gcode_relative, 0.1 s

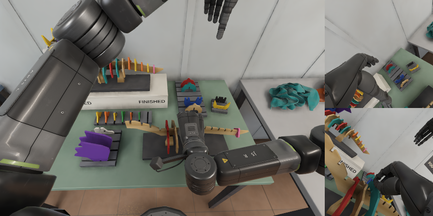R 411 28 966, 63 11 -77, 73 25 64, 0, tips 21 50 121, 24 57 127, 4 42 121, -10 43 56, -22 42 51. L 559 -29 1242, 0 0 -100, -100 0 0, 96, tips 15 12 123, 21 -106 124, 4 -106 125, -13 -107 122, -28 -104 102. Base. Head 14 46. Camera 84 19 1401, 65 16 -74, 24 -97 -1

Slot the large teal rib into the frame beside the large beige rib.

T1 G91 G1 X-0.2 Y-0.2 Z-2.2
